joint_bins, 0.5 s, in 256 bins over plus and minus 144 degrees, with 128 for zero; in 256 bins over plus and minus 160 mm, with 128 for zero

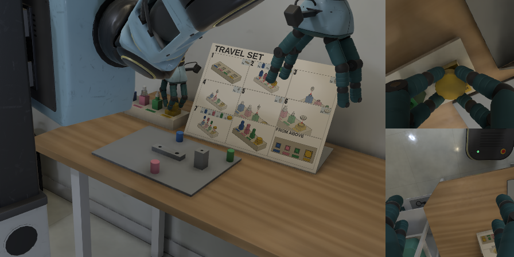R joints 50 130 -28 130 127 -94 -74, 259 -397 1137, 0 0 -100, 0 100 0, 112, tips 19 -66 131, 19 66 131, -19 66 131, -19 -66 131. L joints 76 39 -95 68 -95 74 -76, 559 262 828, 0 0 -100, -28 -96 0, 11, tips 20 13 128, 19 -14 129, -19 -14 130, -19 15 130. Torso joints 708. Base. Camera -348 -750 1350, 64 65 -41, 73 -68 6

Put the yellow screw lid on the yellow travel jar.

128 128 128 128 128 128 128 255 128 128 128 128 128 128 128 128 128 128 128 128 128 128 128 128 128 128 127 89 129 157 139 128 88 147 128 88 147 128 168 148 128 128 128 128
